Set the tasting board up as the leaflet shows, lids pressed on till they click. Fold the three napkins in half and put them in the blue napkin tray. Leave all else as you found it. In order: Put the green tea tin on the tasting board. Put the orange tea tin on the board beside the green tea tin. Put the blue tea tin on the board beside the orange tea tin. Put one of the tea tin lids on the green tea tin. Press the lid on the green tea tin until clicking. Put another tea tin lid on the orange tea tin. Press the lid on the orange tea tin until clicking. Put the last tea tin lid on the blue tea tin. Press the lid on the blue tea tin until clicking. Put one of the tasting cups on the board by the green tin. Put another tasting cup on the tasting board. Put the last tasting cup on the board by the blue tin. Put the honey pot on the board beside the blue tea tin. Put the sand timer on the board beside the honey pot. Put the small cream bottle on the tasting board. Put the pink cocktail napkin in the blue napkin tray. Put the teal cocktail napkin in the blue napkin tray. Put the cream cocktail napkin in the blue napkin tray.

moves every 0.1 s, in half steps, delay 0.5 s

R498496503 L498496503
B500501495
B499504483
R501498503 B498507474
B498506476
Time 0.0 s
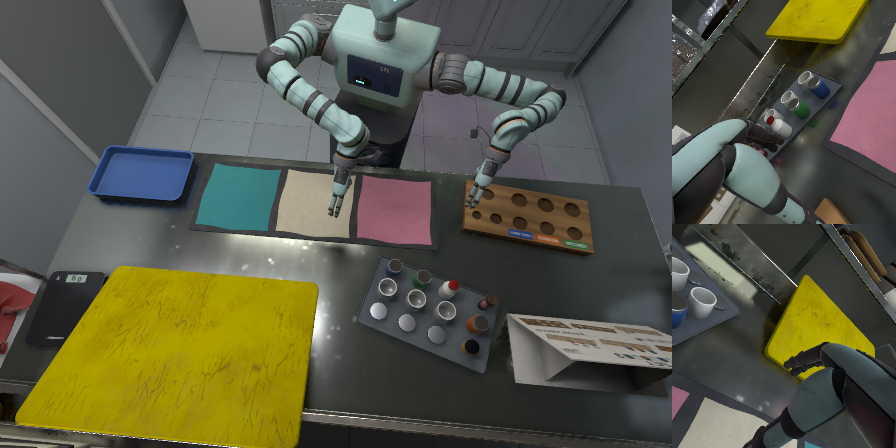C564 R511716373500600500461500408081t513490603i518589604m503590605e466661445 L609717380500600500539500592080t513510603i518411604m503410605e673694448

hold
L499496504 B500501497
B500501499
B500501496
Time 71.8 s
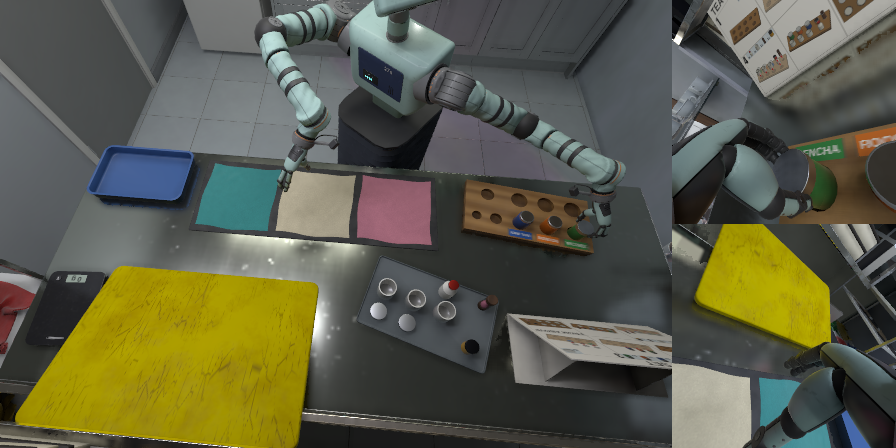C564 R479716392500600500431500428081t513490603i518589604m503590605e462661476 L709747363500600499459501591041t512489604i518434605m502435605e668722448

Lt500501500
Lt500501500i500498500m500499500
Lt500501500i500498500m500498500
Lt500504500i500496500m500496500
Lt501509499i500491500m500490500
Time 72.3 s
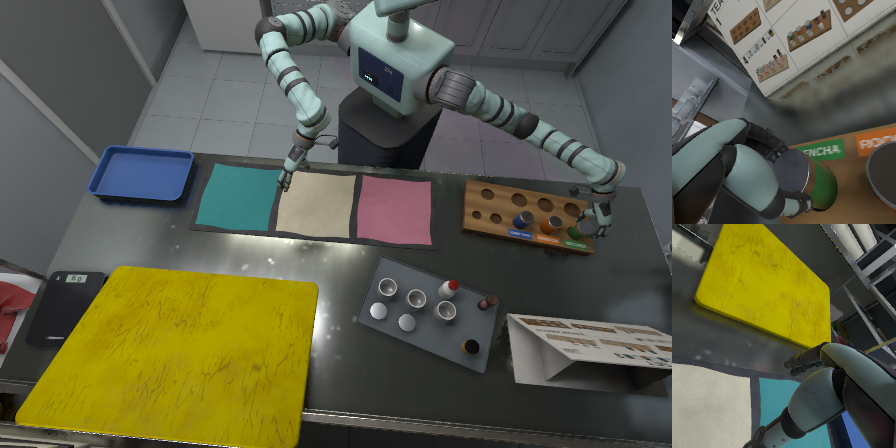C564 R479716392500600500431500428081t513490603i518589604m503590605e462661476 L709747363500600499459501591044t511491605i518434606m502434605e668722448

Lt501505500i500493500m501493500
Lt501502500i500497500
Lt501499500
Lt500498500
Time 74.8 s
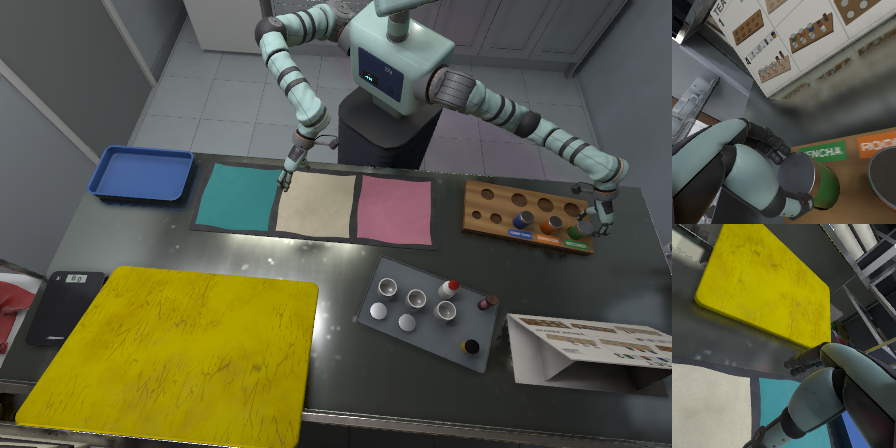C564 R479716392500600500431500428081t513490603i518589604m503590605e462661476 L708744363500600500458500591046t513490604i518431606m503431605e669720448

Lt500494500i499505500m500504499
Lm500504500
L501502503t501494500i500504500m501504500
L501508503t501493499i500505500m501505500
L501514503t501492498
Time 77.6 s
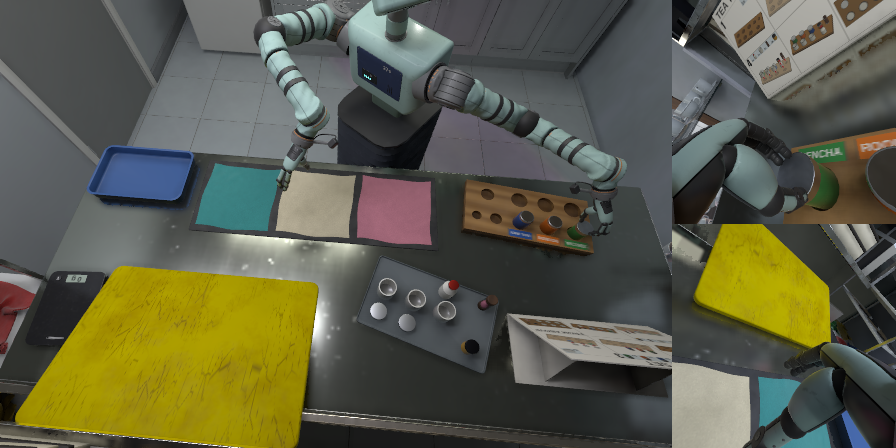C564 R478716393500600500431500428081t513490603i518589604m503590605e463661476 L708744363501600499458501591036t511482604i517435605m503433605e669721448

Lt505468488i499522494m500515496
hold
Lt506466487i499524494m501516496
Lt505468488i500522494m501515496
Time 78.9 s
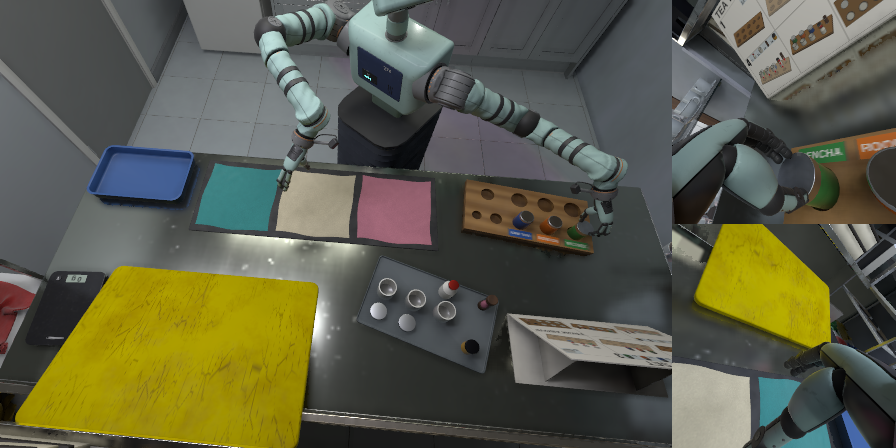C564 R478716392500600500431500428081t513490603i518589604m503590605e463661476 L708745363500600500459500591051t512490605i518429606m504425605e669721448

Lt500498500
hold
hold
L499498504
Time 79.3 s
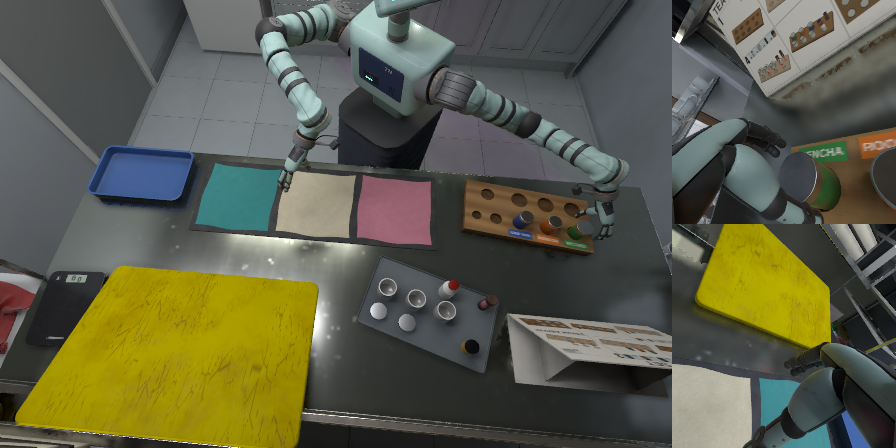C564 R479716392500600500431500428081t513490603i518589604m503590605e462661476 L709745363500600500458500591071t513503604i518419605m504420605e669720448

hold
hold
hold
L499482502
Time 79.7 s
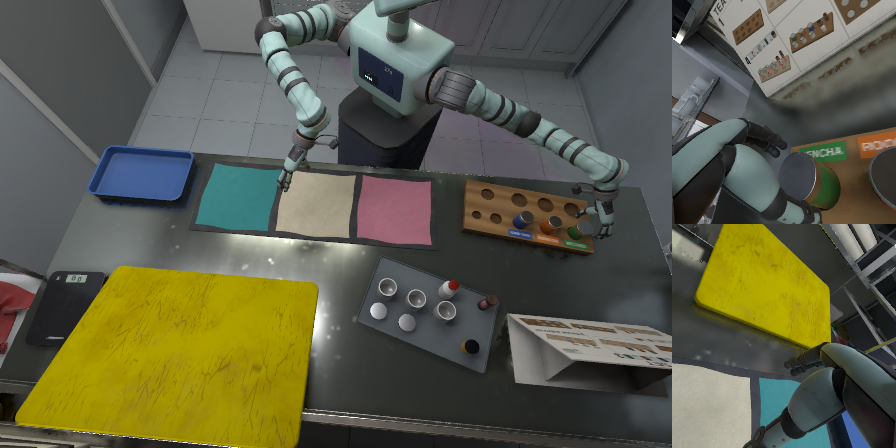C564 R479716392500600500431500428081t513490603i518589604m503590605e462661476 L709745363500600500458500591068t513501604i518420605m504420605e669720448

L497466501498500499500
L494452501
L486442500498502499500
L466450489498502499500
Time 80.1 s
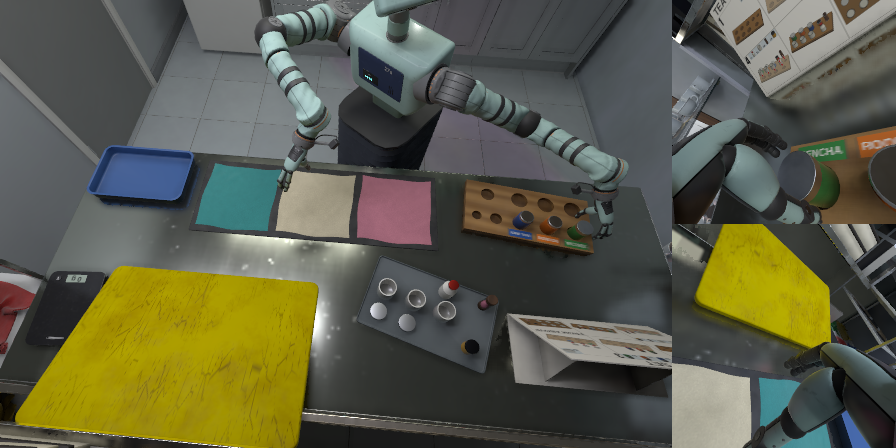C564 R479716392500600500431500428081t513490603i518589604m503590605e462661476 L709745363500600500458500591068t513501604i518420605m504420605e669720448

L442466475497504501500
L426480467500506500500
L416490463500506500500e497502476
L412492463499506502500e496502471
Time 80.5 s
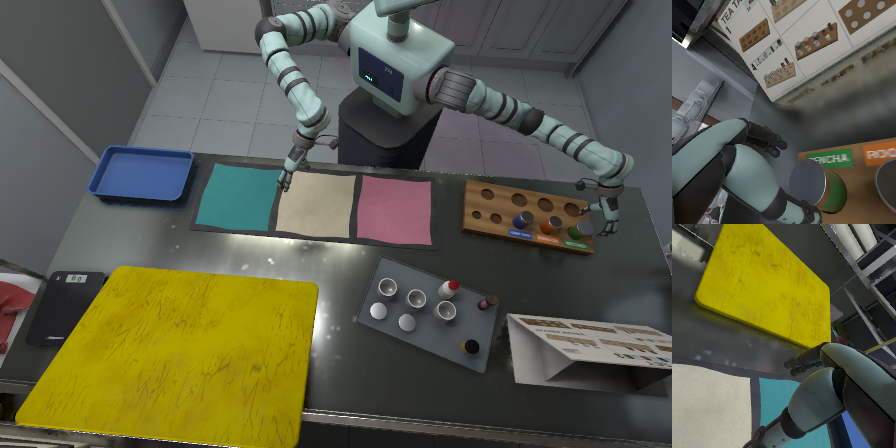C564 R479716392500600500431500428081t513490603i518589604m503590605e462661476 L707736363501600499459501591068t513501604i518420605m504420605e671715448

L410492462499506502500e497496469
L412492463500506500500e496494463
L412492463502506501500
L415492462501508503500
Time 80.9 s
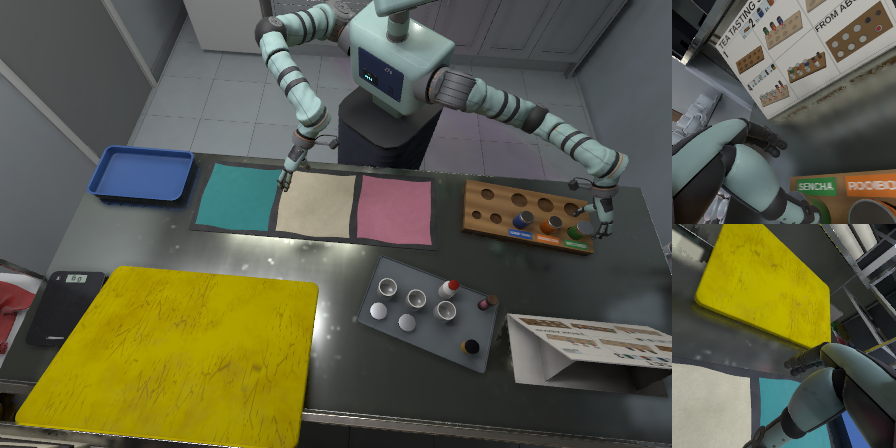C564 R479716392500600500431500428081t513490603i518589604m503590605e462661476 L692731355501600499462501592068t513501604i518420605m504420605e671714445

L415492462499508502500
L412492463499506502500
L412492463499506502500
L413492461500506500500
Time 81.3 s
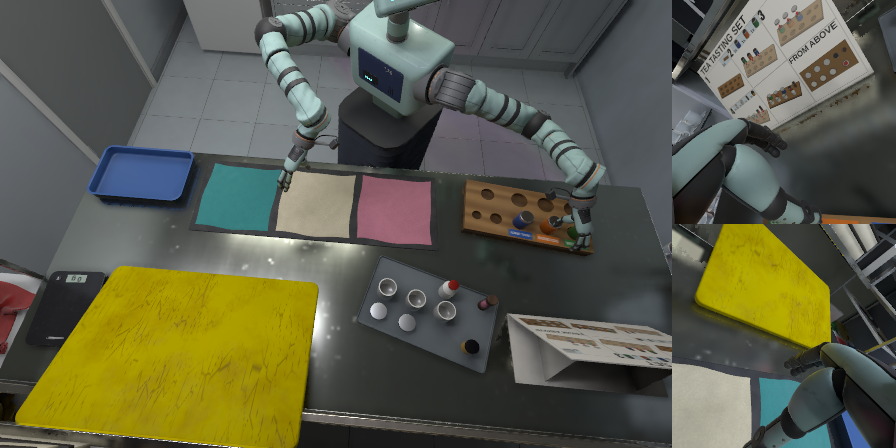C564 R479716392500600500431500428081t513490603i518589604m503590605e462661476 L672730346501600500466501594068t513501604i518420605m504420605e671712438

L413492461500506500500
L412492463499506502500
L414492464499506502500
L414492464499506502500
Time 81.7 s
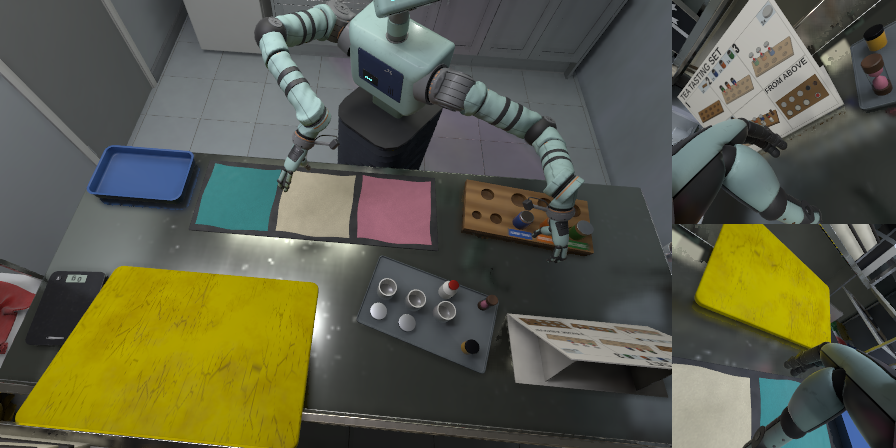C564 R479716392500600500431500428081t513490603i518589604m503590605e462661476 L653730337500600499471501596068t513501604i518420605m504420605e669708428

L414492464499506502500
Re501502496 L410492462499502502500e456458437
L415494462
L423496468499496502500
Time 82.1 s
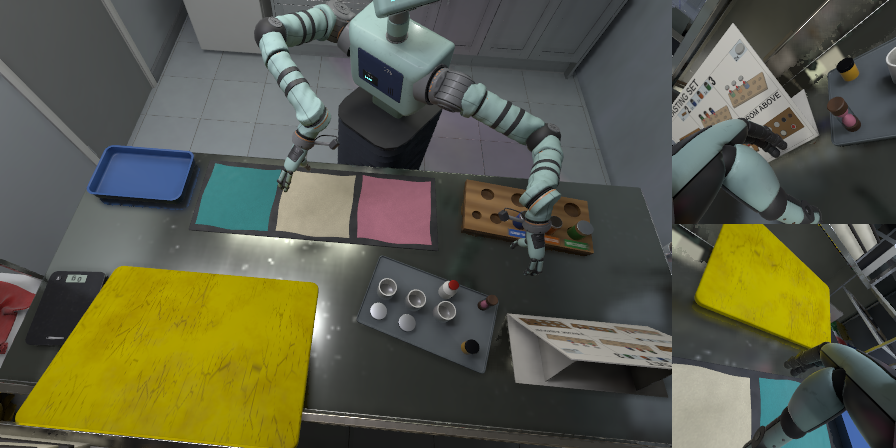C564 R479716392500600500431500428081t513490603i518589604m503590605e462661476 L633729328501600500475500597068t513501604i518420605m504420605e664701415

L431496473499494502500
L442496475499492502500e446444459
L449494476499490502500e453506459
Re501504496 L445494475499492502500e452562453
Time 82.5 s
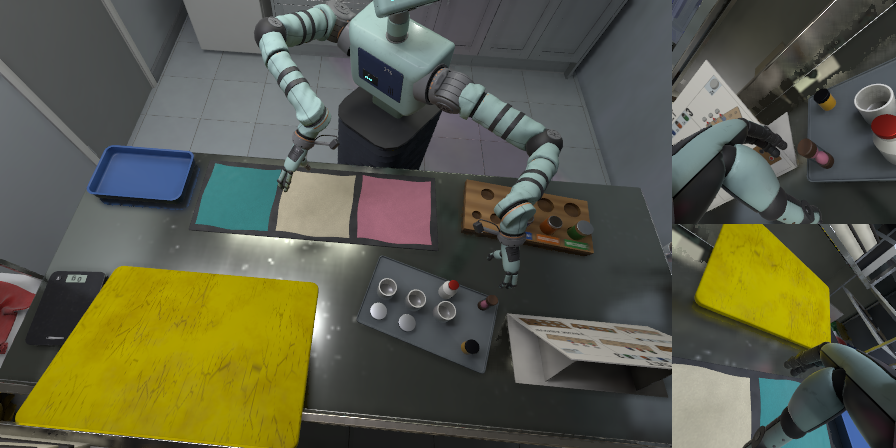C564 R479716392500600500431500428081t513490603i518589604m503590605e462661476 L614729319500600500476500597068t513501604i518420605m504420605e654691401

L434498473500494500500
L421498467500492500500
L412496463499490502500
L409496463497490501500
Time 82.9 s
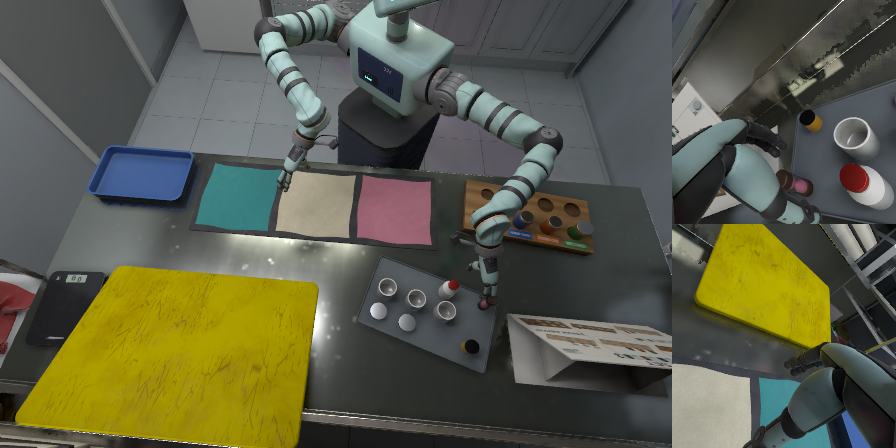C564 R478716392500600500431500428081t513490603i518589604m503590605e462661476 L601728312500600500470500595068t513501604i518420605m504420605e643682392

L409496463497490501500
L411498464497490501500
L419504467497490501500
L436522474497492501500
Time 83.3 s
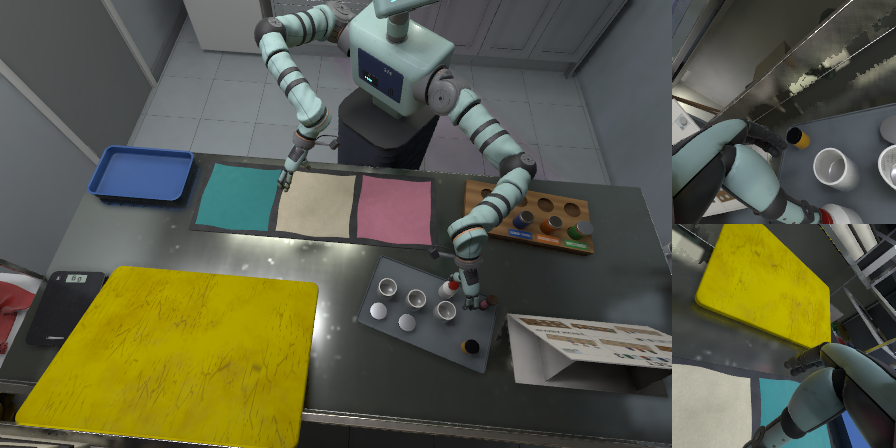C564 R479716392500600500431500428081t513490603i518589604m503590605e462661476 L585729304500600501464499593068t513501604i518420605m504420605e627696381

L456540483499494502500
L478552493
L494550501
L502540504
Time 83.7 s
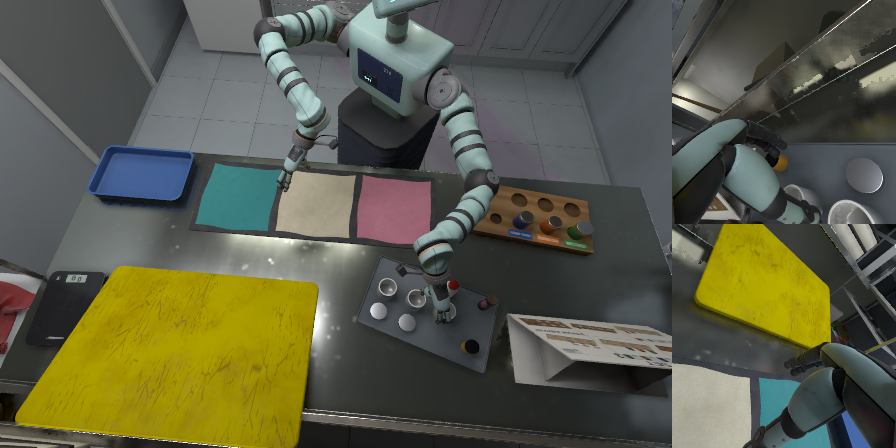C564 R478716392500600500431500428081t513490603i518589604m503590605e462661476 L566730296500600500457500590068t513501604i518420605m504420605e602700374

L502526504
hold
hold
hold
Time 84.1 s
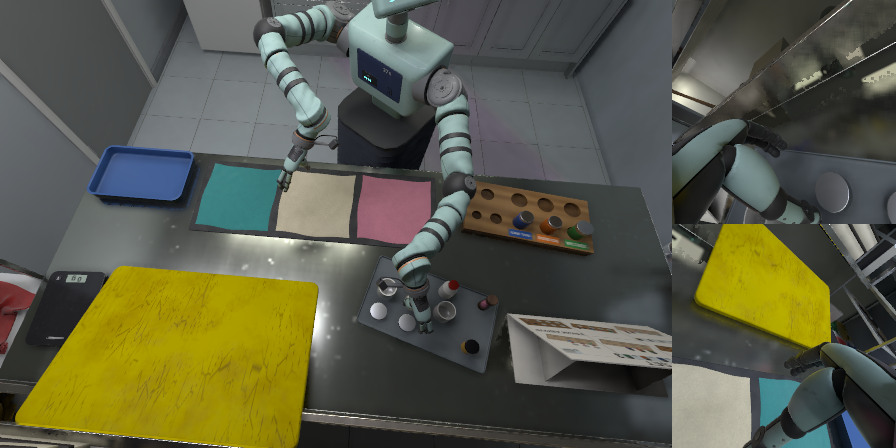C564 R478716392500600500431500428081t513490603i518589604m503590605e462661476 L559740293500600500454500589068t513501604i518420605m504420605e593704374

hold
hold
hold
L501494506
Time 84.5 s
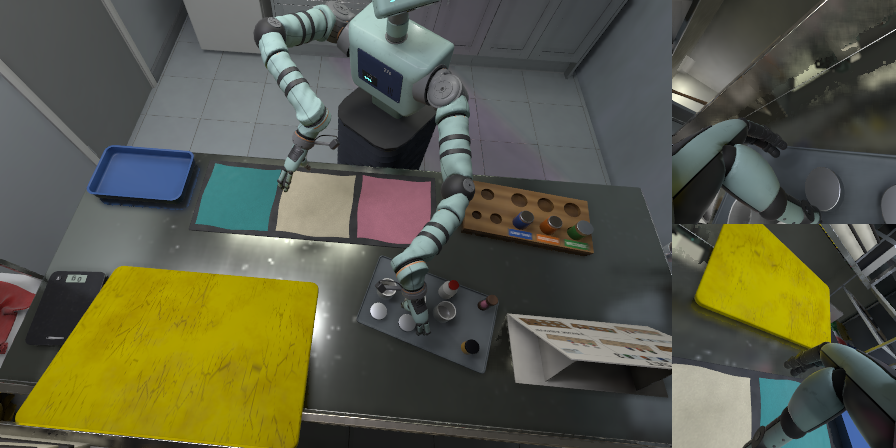C564 R479716392500600500431500428081t513490603i518589604m503590605e462661476 L559744293500600500454500589068t513501604i518420605m504420605e594705375

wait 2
L501496506
L501498506
L501504506
L501506506
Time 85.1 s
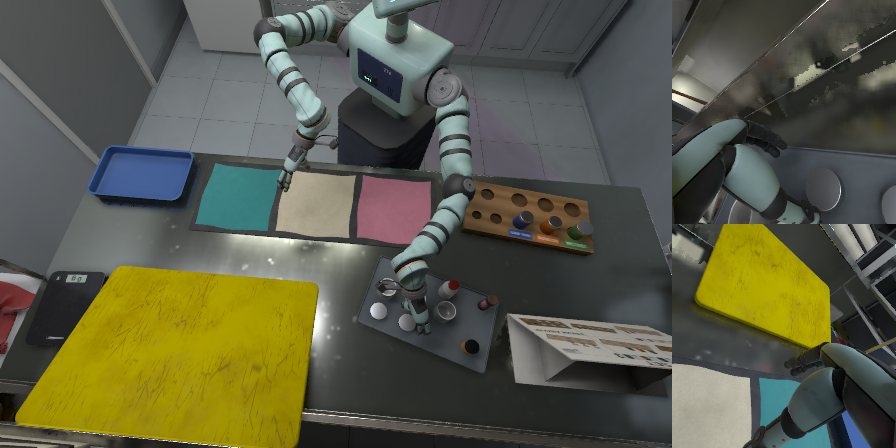C564 R479716392500600500431500428081t513490603i518589604m503590605e462661476 L559744293500600500454500589068t513501604i518420605m504420605e594705375

L502506504498500499500
L502508504
L499508504
L499506504
L499506504
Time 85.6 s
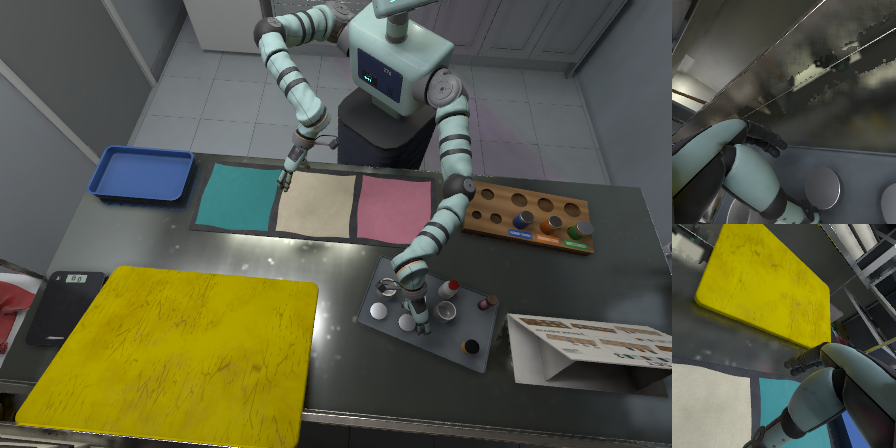C564 R479716392500600500431500428081t513490603i518589604m503590605e462661476 L560745293500600500454500589068t513501604i518420605m504420605e594706375

L501508506
L501508506
L499506504
L499506504
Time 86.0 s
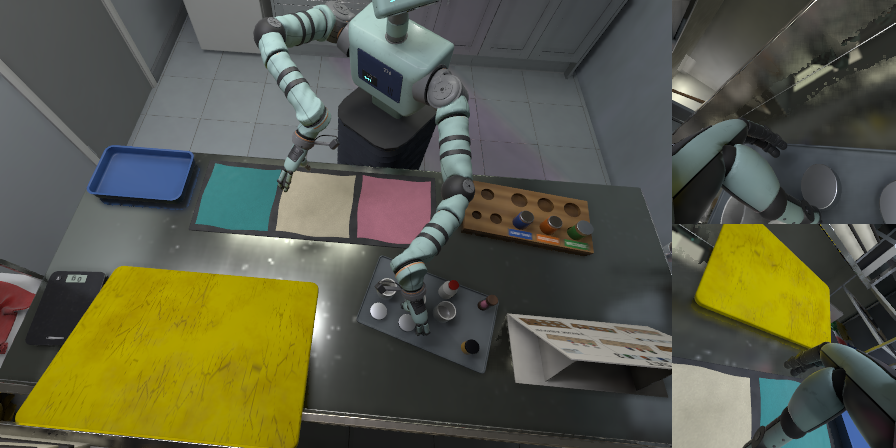C564 R479716392500600500431500428081t513490603i518589604m503590605e462661476 L560748293500600499454501589068t513501604i518420605m504420605e594707375

L501506503
L502506504
L501506506
L499506504
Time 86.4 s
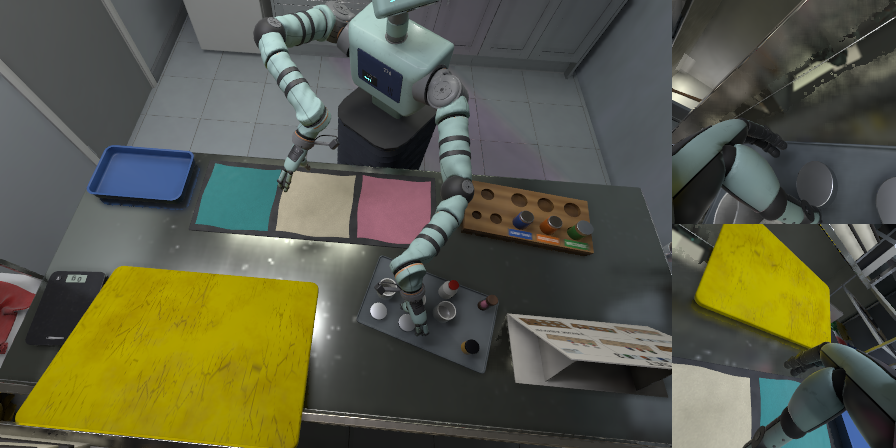C564 R479716392500600500431500428081t513490603i518589604m503590605e462661476 L560751293500600499454500589068t513501604i518420605m504420605e594708375

L499508504
L501508506
L502506504
L501506503
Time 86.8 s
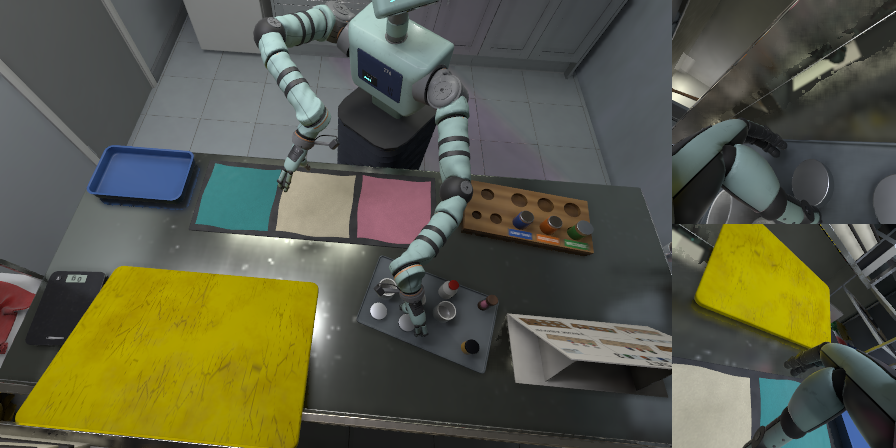C564 R479716392500600500431500428081t513490603i518589604m503590605e462661476 L560753293500600499454501589068t513501604i518420605m504420605e594709376

L499506504
L501506506
L501506506
L499508504
